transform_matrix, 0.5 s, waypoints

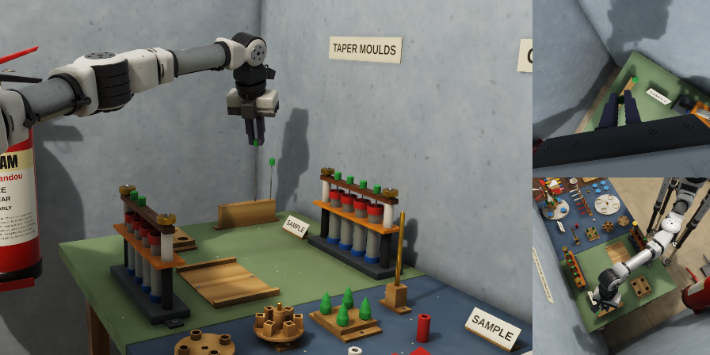R 1020 -39 1009, 36 8 -93, 23 -97 1, 12. Base. Camera -181 -710 1237, 86 46 -23, 48 -88 3
matrix: 0.905 0.232 0.356 1.020 0.218 -0.973 0.079 -0.039 0.365 0.006 -0.931 1.009; gripper: 0.012
base: 0.000 0.000 0.000

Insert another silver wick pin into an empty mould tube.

matrix: 0.875 0.335 0.348 0.946 0.312 -0.942 0.122 -0.049 0.369 0.002 -0.929 1.094; gripper: 0.000
